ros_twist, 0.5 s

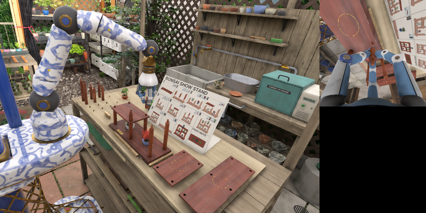R 460 -185 231, 0 -1 -100, 61 -79 1, 13, tips 0 -15 146, 13 7 145, -12 6 145. Base. Camera -54 -847 640, 60 66 -46, 77 -64 8

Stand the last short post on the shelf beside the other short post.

twist: {linear: {x: 0.003, y: 0.014, z: -0.034}, angular: {x: 0.06, y: 0.00, z: 0.00}}
gripper: {position: 0.000}
thumb: {thumb_x: 0.000, thumb_y: 0.000, thumb_z: 0.000}
index: {index_x: 0.000, index_y: 0.000, index_z: 0.000}
middle: {middle_x: 0.000, middle_y: 0.000, middle_z: 0.000}
cmd_vel: {linear: {x: 0.000, y: 0.000}, angular: {z: 0.000}}
